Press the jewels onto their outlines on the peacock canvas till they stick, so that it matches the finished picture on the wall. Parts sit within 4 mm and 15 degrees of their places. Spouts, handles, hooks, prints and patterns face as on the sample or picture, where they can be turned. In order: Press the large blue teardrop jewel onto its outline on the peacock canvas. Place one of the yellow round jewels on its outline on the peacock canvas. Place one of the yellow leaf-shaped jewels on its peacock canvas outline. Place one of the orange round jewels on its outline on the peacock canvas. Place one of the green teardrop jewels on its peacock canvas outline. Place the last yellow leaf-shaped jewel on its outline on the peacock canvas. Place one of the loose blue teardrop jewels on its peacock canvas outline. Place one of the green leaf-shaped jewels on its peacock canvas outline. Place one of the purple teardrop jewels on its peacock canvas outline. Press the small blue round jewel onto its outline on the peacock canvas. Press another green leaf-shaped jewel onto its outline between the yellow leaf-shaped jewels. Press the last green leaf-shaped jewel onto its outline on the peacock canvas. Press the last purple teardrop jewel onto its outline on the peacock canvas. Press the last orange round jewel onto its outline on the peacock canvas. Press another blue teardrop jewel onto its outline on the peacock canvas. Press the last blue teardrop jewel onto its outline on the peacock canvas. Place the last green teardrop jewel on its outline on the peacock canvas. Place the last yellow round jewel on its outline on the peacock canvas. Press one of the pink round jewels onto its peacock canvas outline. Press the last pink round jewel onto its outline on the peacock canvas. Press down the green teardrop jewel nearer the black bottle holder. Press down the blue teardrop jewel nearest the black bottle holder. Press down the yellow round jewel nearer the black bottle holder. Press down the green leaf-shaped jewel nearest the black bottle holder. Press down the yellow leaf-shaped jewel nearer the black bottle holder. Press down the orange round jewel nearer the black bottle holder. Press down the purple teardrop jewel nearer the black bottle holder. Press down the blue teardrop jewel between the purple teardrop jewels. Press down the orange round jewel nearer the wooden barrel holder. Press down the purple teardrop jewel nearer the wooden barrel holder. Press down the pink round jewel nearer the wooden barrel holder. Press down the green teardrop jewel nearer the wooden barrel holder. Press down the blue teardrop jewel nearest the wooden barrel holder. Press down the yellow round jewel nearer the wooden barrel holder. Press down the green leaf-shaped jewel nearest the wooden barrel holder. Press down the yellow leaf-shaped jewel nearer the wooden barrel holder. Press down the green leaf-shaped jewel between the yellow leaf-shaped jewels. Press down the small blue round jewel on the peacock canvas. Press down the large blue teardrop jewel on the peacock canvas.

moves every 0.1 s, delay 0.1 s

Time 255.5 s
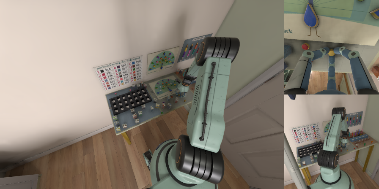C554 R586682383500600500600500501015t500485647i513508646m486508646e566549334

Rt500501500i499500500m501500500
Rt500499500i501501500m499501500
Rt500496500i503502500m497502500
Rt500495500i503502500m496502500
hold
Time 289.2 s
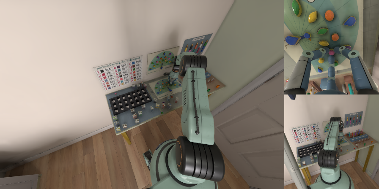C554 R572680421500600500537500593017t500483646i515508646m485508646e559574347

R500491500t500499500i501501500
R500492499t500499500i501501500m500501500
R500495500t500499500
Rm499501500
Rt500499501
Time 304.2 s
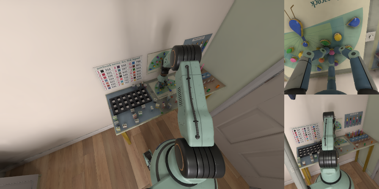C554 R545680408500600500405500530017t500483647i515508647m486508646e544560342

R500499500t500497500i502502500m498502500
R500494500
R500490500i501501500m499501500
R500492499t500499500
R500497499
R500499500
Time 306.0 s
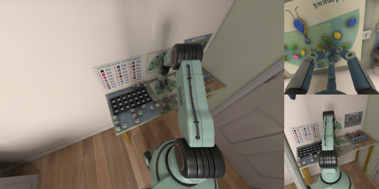C554 R545677408500600500405500530000t500493647i507504648m492505647e544558341

R500504500t500502499i497498498m502499499
R500507500t500506497i493495496m506496497
R500508500
R501508500t500508496i490494495m509495495
hold
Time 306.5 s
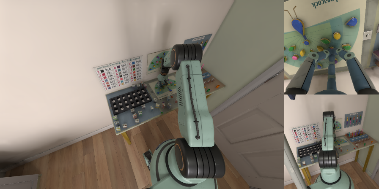C554 R544678409500600500405500530000t500493647i507504647m493504647e544558342

hold
R501505501
R501501501
R501497500
R499493500
R491493496t500508496i490494494m509494495
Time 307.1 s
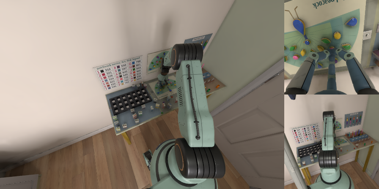C554 R544676408500600500405500530000t500494647i506504648m494504647e543557341

R481495492t500509496i489493493m510494494
R476498490t500510495i488492492m511493493
R476501490t500511495i487492492m512493493
R484505493t500511494i486491491m513492492
R494508498t500509495i488493493m510494494
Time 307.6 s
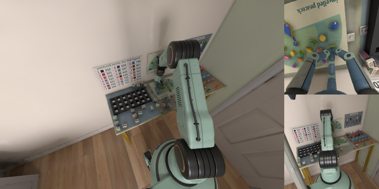C554 R534676404500600500405500530000t500494647i506504647m494504647e538554339

R499510500t500504498i494496497m505497498
R500509500
R500509500t500503498i494496496m504497497
Rt500512493i483489488m516490488
R500506500t500515491i480487485m519488485
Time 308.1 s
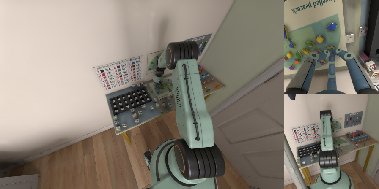C553 R534678404500600501405500530000t500495646i506505647m494505647e538555340

R500502500t500516491i479487485m520488486
R500498500t500517490i478486483m520487485
R500494497t500518490i477486483m521487484
R502493485t500518489i476485482m522486483
R505494473t500519488i475485481m523486482
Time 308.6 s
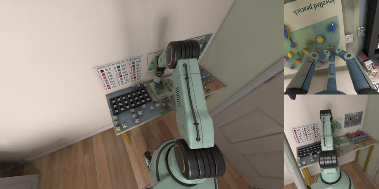C554 R534676399500600500405500530000t500495646i505504647m494504646e538552337

R506498466t500520487i475484479m524485481
R506501465i474484479m525485480
R504505477t500521486i473483477m526484479
R502508491t500522485i472483476m526484478
R501510498t500516490i478487484m520488485
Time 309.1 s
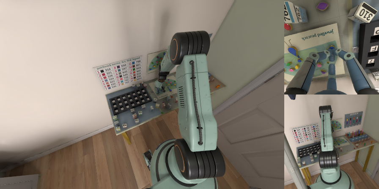C554 R537677387500600500405500530000t500495646i505504647m495504646e539545333

R500510500t500510494i486491491m512492492
R500509500t500505497i492495495m506496496
Rm507495496
R500506500
R500502500t500507497i491494496
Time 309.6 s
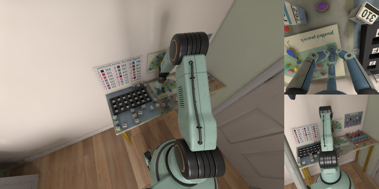C554 R537678388500600501405500530000t500494646i506504647m493504646e539546334

R500498500
R501494501
R506492509t500508496i490493494m509494495
R512494516t500509496i489493493m510494494
R515499520t500510495i488492492m511493493
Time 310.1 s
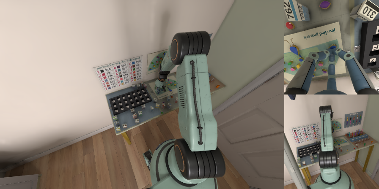C554 R539675391500600500405500530000t500494647i506504648m493504647e540546334

R514502521t500511494i487491491m512492492
R509505514t500511494i486491491m513492492
R504508505t500509495i488492492m511493493
R500509501t500504498i494496497m505497498
R500509500i495497497
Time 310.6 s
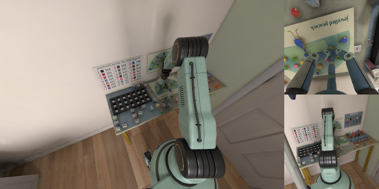C554 R543678397500600500405500530000t500494647i506504648m493504647e542551337

R500508500
Rt500507496i491495494m508496495
R500505499i491495495
R500502499
R500497500t500508497i490494495m508495496
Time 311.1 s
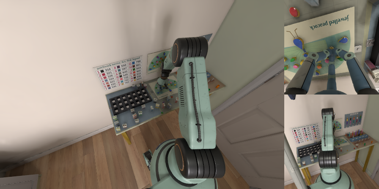C554 R543678397500600500405500530000t500494647i506504647m493504647e542551337

R500494500
R500494500i490493494m509494495
Rt500509495i489493493m510493494
Ri488492492m511493493
Rt500510494i487491491m512492492
R501500500t500511494i486491491m513492492
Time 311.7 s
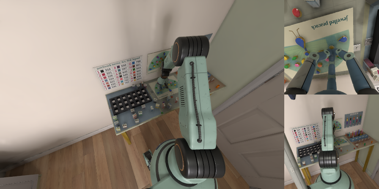C554 R543676397500600500405500530000t500495647i506504647m494504647e542549336

R506498504t500512494i485490490m514491491
R511497508t500506497i492494495m507495496
R514499511t500504498i494496497m504497498
R515502511
R510505507i494496496m505497497
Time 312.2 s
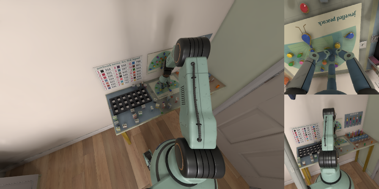C554 R550676402500600500405500530000t500494647i506505648m493505647e546552338

R504508503t500504497m505497497
R501509500
R500509500
R500508500t500507497i491495495m508495495
hold
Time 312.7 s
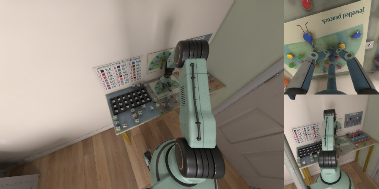C553 R550678403500600500405500530000t500494646i506505647m494504647e546554340

R500505500i491494495
R499502500
R499498500
R500494501t500507497
R502492507t500508496i490493494m509494495
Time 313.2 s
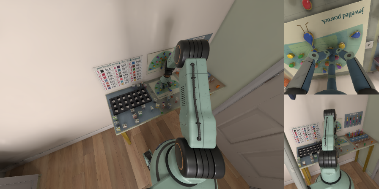C554 R550677402500600500405500530000t500494647i506504647m494504647e546553338

R505494512t500509496i489493494m510494495
R507499515t500510495i488492492m511493493
R506501516t500511495i486491492m512492493
R504505510t500511494i485491491m513492491
R501508503t500512494i485490490m514491491
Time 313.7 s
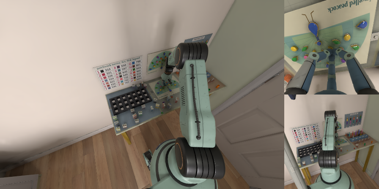C554 R553676409500600500405500530000t500494647i506504648m494504647e548558341

R500510500t500510495i487492492m512493493
R500509500t500504497i494496496m504497497
R500508500t500506496i491494494m507495495
Rt500507496m508495495
R500505500t500507497
R500501500
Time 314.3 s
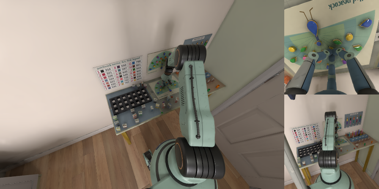C554 R553678410500600500405500530000t500494646i506505647m493504647e548559342

R500497499
R500493501
R498492507t500508496i490493494m509494495
R497495514t500509495i489492493m510493494
R496499518t500510495i488492492m511493493
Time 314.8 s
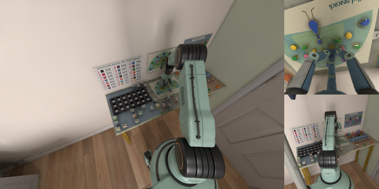C554 R552675413500600500405500530000t500494647i506504647m494504647e548560342

R496501518i487491492m512492493
R497505511t500511494i485491491m513492492
R499508504t500512494i484490490m514491491
R500509501t500506497i492494495m507495496
R500509500t500504498i495496497m505497498
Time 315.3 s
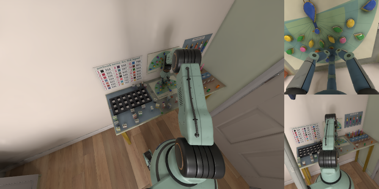C554 R551678417500600500405500530000t500494647i505504647m494504647e547566345

R500508500t500507497i491494495m508495496
Rm508495495
R500505500
R500501500
R500497500
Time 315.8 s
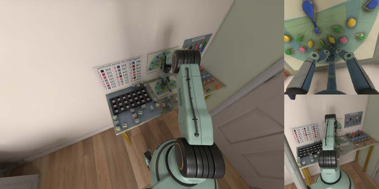C554 R551678418500600500405500530000t500494647i506504648m494504647e547566345

R500494500t500507496
R501494499t500508496i490493494m509494495
Rt500509495i489493493m510494494
Rt500510495i488492492m511493493
Rt500510494i487491491m512492492
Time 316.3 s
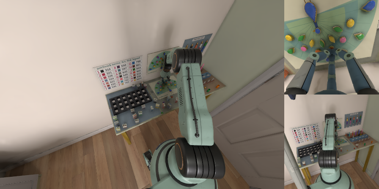C554 R551676417500600500405500530000t500494647i506504648m494504647e547565344

R498500501t500511494i486491491m513492492
R489498502t500512494i485490490m514491491
R480497503t500506497i492495495m507496496
R476498503t500504498i495496497m504497498
R476502503
R484505502t500504497i494497496m505497497
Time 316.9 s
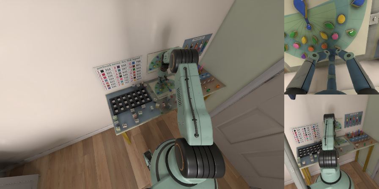C554 R541675419500600500405500530000t500494647i506505648m493504647e542566345

R493508501
R499510500
R500510500t500504498
R500508500t500506497i491494495m508495495
hold
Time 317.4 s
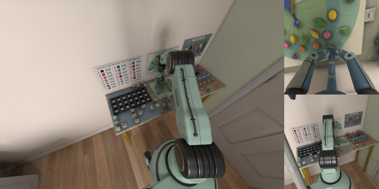C553 R539678419500600500405500530000t500494646i506505647m493505647e541568346

R500505500
R500502500
R500497500t500507498i491493495
R502494501
R511492508t500508496i490493494m509494495
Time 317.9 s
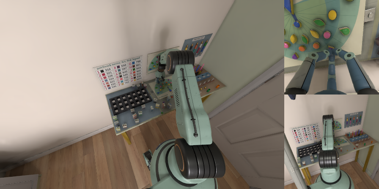C554 R539677419500600500405500530000t500494647i506504647m493504647e541567345

R522494516t500509495i489493493m510494494
R529498521t500510495i488492492m511493493
R528502520t500510495i487491492m512492493
R517506513t500511494i486490491m513492492
R507508505t500512494i485490490m514491491
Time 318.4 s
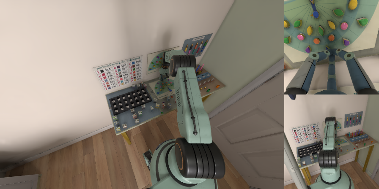C554 R551676428500600500405500530000t500495647i506504647m494504647e548577348

R501509502t500510495i487492492m512493493
R500509501t500504498i494496497m505497498
R500508500i495496497
Rt500506496i491495494m508495495
R500505500t500507496i491494494
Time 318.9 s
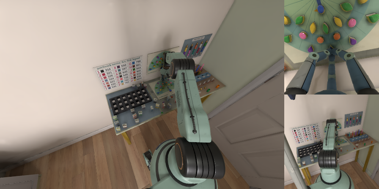C553 R552678429500600501405500530000t500494647i506505648m494504647e549579350

R500501500
R500497500t500508497
R501493499
R508492493t500508496i490493494m509494495
R515494488t500509495i489492493m510494494
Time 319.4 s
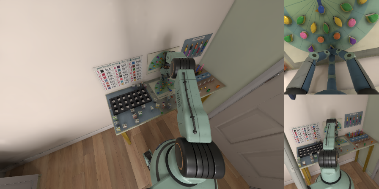C554 R553676428500600500405500530000t500494647i506505647m494504647e549576348

R519498485t500510495i487492493m511493493
R520502486t500510495i486491492m512492493
R513505491t500511494i486491491m513492492
R505507496t500509495i488492492m511493493
R501509499t500504497i494496496m505497497
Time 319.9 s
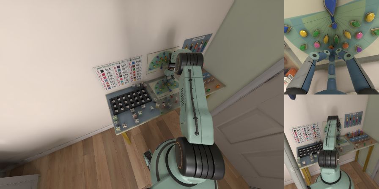C554 R561677422500600500405500530000t500494647i506504648m494504647e553570346

R500510500t500504498i495496497
R500508500
Ri494497497m505498497
R500505500t500507496i491495495m508496496
R501501500
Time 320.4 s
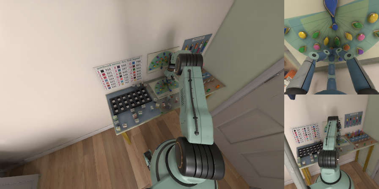C554 R561678422500600501405500530000t500493647i506504647m493504647e553571347

R500497500
R500493500t500507497i491494495
R500494500t500508497i490493495m509494495
Rt500509496i489493494m510494494
Rt500510495i488492492m511493493
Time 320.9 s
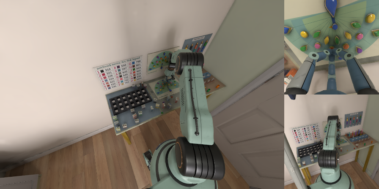C554 R561676422500600500405500530000t500494647i506504648m493504647e553570346

Ri487491491m512492492
R501499501t500511494i486491491m513492492
R505498508t500505497i493495496m506496497
R511497516t500504498i495496497m505497498
R514499521m505497497
R514502521
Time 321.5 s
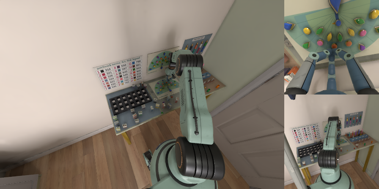C554 R565675427500600500405500530000t500494647i506504648m493504647e555578348

R509505513i494497496
R503508505t500504497
R500509502
R500510500m505497497
R501507500
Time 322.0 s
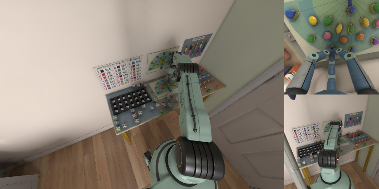C554 R567678432500600500405500530000t500493647i506505647m493504647e557587350

Rt500507497i491494496m508496496
R501504500i491494495
R501500500m508495496
R501496500t500507497
R502493499t500507497i491493495
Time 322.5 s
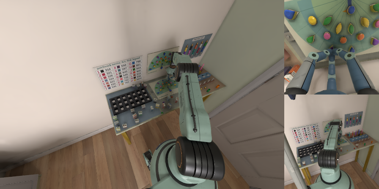C554 R568677431500600500405500531000t500494647i506505647m494504647e557586350

R504492491t500508497i490493495m509494495
R507494483t500509496i489492494m510494494
R510498478t500510495i488492493m511493493
R510502478i487491491m512493492
R507505485t500511494i486491491m513492492
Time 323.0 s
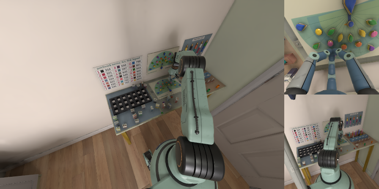C554 R572675423500600500405500530000t500494647i506504648m494504647e558572346

R503507494t500509495i489492493m510494494
R500510499t500504497i495496496m505497497
R500510500
R500508500i495497497m505498497
Rt500507497i491495496m508496496
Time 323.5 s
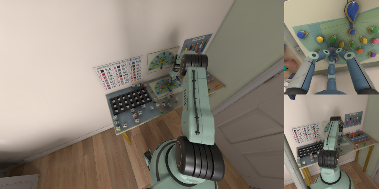C554 R573678422500600501405500530000t500493647i506504647m493504647e559572347

R500504500i491495496
R500501500
R500497500t500508496i491494495m509495495
R502493501
R509492505t500508496i490493494
R518494508t500509495i489493493m510494494
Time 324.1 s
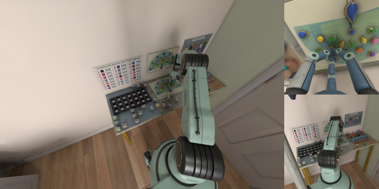C554 R573676422500600500405500530000t500494647i506504647m493504647e560572346

R523499510t500510495i488492493m511493493
R524501510t500511495i487491492m512493493
R515505507t500511494i486491491m513492492
R505508503t500512493i485490490m514492491
R501510501t500506497i493495496m506496497
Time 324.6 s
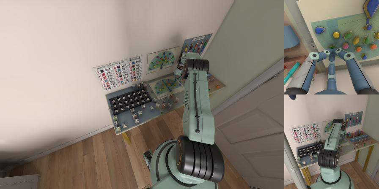C554 R583677426500600500405500530000t500494647i505504647m494504647e565581348

R500509500t500504498i495496497m505497498
R500509500t500504498i495497497
Rm505498497
R501505500t500504497
R501501500i495498498
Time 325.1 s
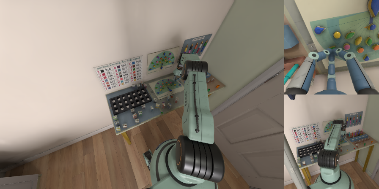C554 R583678427500600500405500530000t500493647i505504646m493504647e565582348

R500497500t500513492i484491490m516491489
R500494500t500519489i478487483m522487483
R500494500t500519489i477486483m523487483
Rt500519488i477486481m523487482
Rt500520488i476485481m524486481
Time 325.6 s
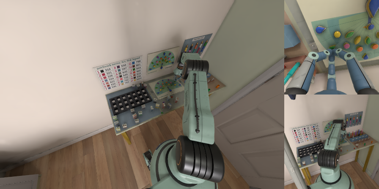C554 R583676426500600500405500530000t500495646i505504646m494504646e565580348

Rt500521487i475484479m525485480
R501500498t500517489i478486483m522487483
R509498489t500511494i486491491m514492491
R518497479t500504498i494496497m506497497
R522498473t500502498i496497498m503498498
R523501472t500502498
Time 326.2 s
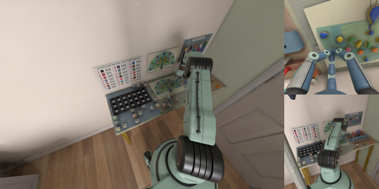C554 R589675420500600500405500530000t500494647i505505647m493504647e568571344

R515505482i496498497
R506508493
R501510499
R500510500
R500508500
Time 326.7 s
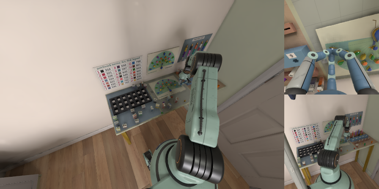C554 R594678414500600500405500530000t500493646i505505645m493504647e570569344

Ri496498499
R500504501
R500501501
R500497500t500503498
R498493500
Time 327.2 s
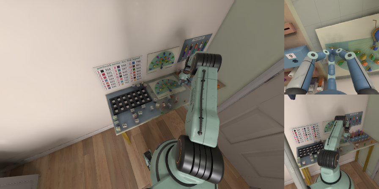C554 R594677414500600500405500530000t500493646i506505646m492504647e570569343

R490492501i496498498
R480495501
R474498502
R475501502
R483505501
